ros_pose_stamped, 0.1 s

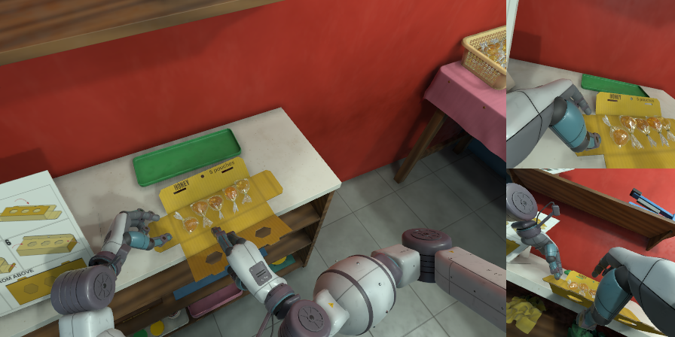R 671 150 64, 71 15 -69, 70 -4 71, 59, tips 21 4 153, 22 113 155, 9 54 93. L 832 265 31, 7 -70 -71, -99 -11 1, 29, tips 21 -24 153, 22 -92 155, 9 -54 93. Base. Camera 397 222 782, 51 -29 -81, -51 -86 -1
right_pose: {position: {x: 0.6712, y: 0.1498, z: 0.0640}, orientation: {x: 0.643, y: 0.657, z: 0.328, w: 0.219}}
right_gripper: {position: 0.0590}
right_thumb: {thumb_x: 0.0213, thumb_y: 0.0040, thumb_z: 0.1530}
right_index: {index_x: 0.0215, index_y: 0.1127, index_z: 0.1547}
right_middle: {middle_x: 0.0088, middle_y: 0.0542, middle_z: 0.0926}
left_pose: {position: {x: 0.8317, y: 0.2649, z: 0.0314}, orientation: {x: 0.688, y: -0.616, z: 0.282, w: 0.260}}
left_gripper: {position: 0.0292}
left_thumb: {thumb_x: 0.0214, thumb_y: -0.0236, thumb_z: 0.1533}
left_index: {index_x: 0.0217, index_y: -0.0922, index_z: 0.1552}
left_middle: {middle_x: 0.0088, middle_y: -0.0543, middle_z: 0.0926}
base: {forward: 0.0000, left: 0.0000, turn_left: 0.000}

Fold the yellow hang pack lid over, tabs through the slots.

right_pose: {position: {x: 0.6713, y: 0.1498, z: 0.0637}, orientation: {x: 0.643, y: 0.657, z: 0.328, w: 0.219}}
right_gripper: {position: 0.0589}
right_thumb: {thumb_x: 0.0214, thumb_y: 0.0037, thumb_z: 0.1530}
right_index: {index_x: 0.0216, index_y: 0.1121, index_z: 0.1540}
right_middle: {middle_x: 0.0087, middle_y: 0.0543, middle_z: 0.0931}
left_pose: {position: {x: 0.8319, y: 0.2649, z: 0.0254}, orientation: {x: 0.693, y: -0.610, z: 0.284, w: 0.257}}
left_gripper: {position: 0.0294}
left_thumb: {thumb_x: 0.0212, thumb_y: -0.0233, thumb_z: 0.1534}
left_index: {index_x: 0.0216, index_y: -0.0919, index_z: 0.1552}
left_middle: {middle_x: 0.0088, middle_y: -0.0546, middle_z: 0.0933}
base: {forward: 0.0001, left: 0.0000, turn_left: 0.000}
